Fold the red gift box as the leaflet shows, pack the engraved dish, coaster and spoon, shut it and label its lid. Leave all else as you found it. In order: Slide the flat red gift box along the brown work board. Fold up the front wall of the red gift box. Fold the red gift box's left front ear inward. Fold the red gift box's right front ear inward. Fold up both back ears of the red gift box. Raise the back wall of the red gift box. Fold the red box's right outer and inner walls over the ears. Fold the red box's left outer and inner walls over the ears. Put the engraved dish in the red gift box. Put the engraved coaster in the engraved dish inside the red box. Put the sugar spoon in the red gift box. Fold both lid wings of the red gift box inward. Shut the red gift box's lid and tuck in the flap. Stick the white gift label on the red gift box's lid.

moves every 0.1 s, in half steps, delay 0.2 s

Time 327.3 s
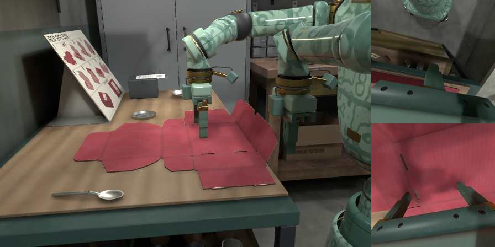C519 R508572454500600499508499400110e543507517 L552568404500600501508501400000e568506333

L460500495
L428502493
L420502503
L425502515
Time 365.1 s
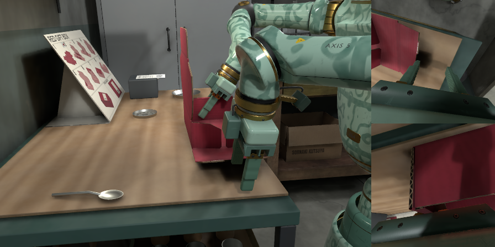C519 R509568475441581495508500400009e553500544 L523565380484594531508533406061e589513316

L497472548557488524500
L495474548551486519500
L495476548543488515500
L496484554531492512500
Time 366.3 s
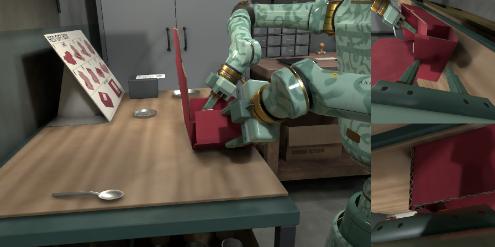C519 R509568474441581495508500400009e552500544 L520555413461554574505582443062e588524319

L496494554496510494500
L497500538482508493500
L499508520465508490500
L497508508457508489500
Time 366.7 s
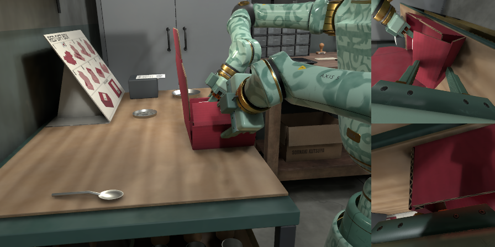C519 R509568474441581495508500400009e552499544 L519554425470558576505580441062e578523326

L498508506457506489500
L498510504459506487500
L498514504459506487500
L498514502459504487500
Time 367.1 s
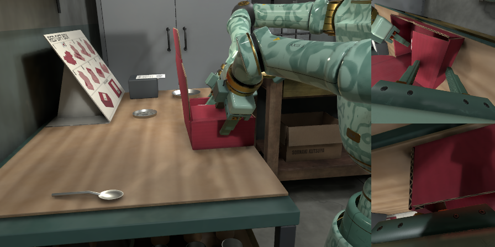C519 R509568474441581495508500400009e552499544 L519556427479580556507558419062e566513335

L498514500457504487500
L498516496457504485500
L498518494459502485500
L499518492459502487500
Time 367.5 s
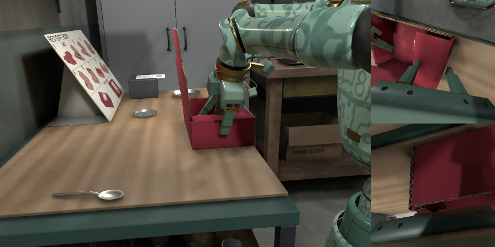C519 R509568474441581495508500400009e552499544 L519559427490595530507530405062e557503349

L499516490460500491500
L495516488469500510500
L487516487480502531500
L485514487483504539500
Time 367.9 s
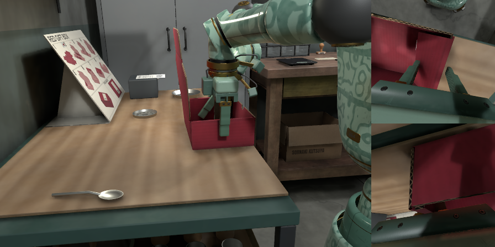C519 R509568474441581495508500400009e552499544 L519562426497600501508501400062e553497361

L485512489485504541500
L485512491485504543500
L485512489485504543500
L485510489485504541500
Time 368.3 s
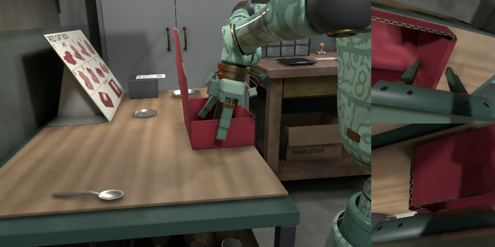C519 R509568474441581495508500400009e552499544 L516565423469594489507491401062e553495362

L487510491487504539500
L492506495492502524500
hold
L498502498498500500500
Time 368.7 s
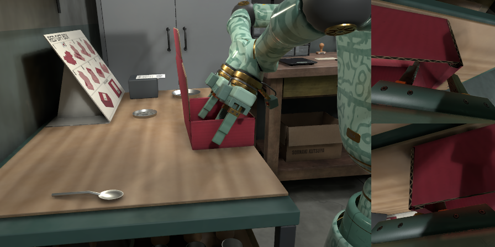C519 R509568474441581495508500400009e552499544 L513567422442580482508484402062e552495365

hold
L498502498500500500460
L498502500500500500460
L498502494498500500465
